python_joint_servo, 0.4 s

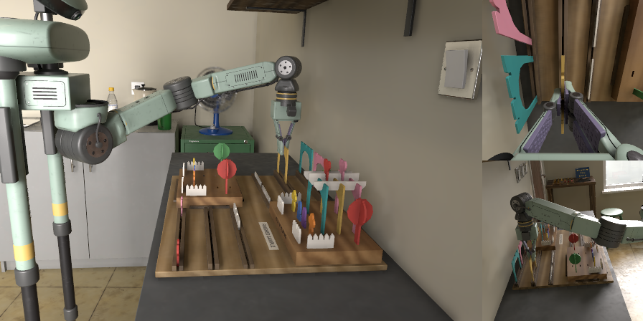R joints -49 107 80 76 75 104 61, 794 90 122, 0 0 -100, -100 1 0, 3. Torso joints 601. Base. Camera 501 -1075 386, 13 96 -25, 99 -13 3
arm.servo_j([-0.855, 1.874, 1.390, 1.320, 1.308, 1.813, 1.058])
arm.gripper.move(0.003)
torso.move(0.601)
base.move(0.000, 0.000, 0.000)

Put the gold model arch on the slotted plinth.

arm.servo_j([-0.847, 1.904, 1.372, 1.287, 1.291, 1.844, 1.070])
arm.gripper.move(0.000)
